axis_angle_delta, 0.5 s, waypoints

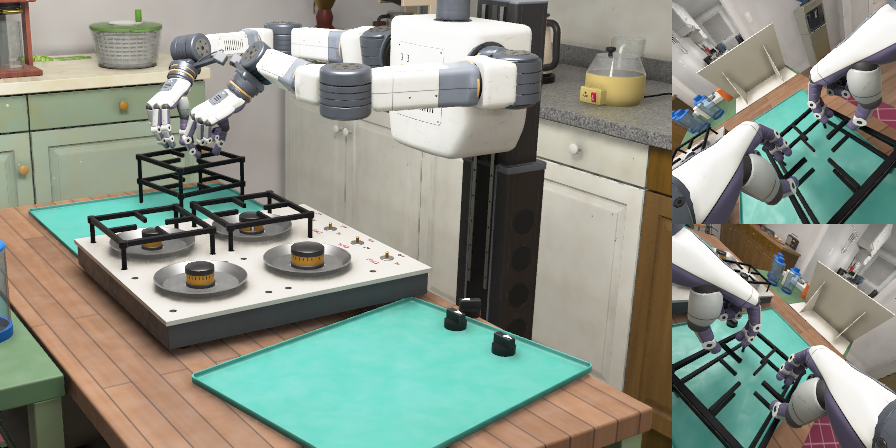R 531 -351 137, -3 17 -98, 90 43 5, 28, tips 14 25 125, 24 68 125, 6 68 125, -10 40 66, -22 39 59. L 510 -236 138, 3 -17 -98, -100 7 -5, 29, tips 15 -24 125, 24 -69 125, 6 -68 125, -10 -40 66, -22 -39 60. Base. Camera 1373 1685 628, -50 -81 -30, -85 52 1

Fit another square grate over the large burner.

right position: 0.2 0.1 -1.9; gripper: 1.1; thumb: 0.1 0.9 -0.1; index: 0.0 -0.8 0.0; middle: 0.0 -1.0 0.0; ring: 0.0 0.1 0.0; little: 0.1 0.0 0.0
left position: 0.1 -0.1 -2.0; gripper: 1.1; thumb: 0.0 -1.1 0.0; index: 0.0 1.0 0.0; middle: 0.0 0.8 0.0; ring: 0.0 0.0 0.0; little: 0.1 0.0 -0.1
base: 0.0 -0.1 0.0
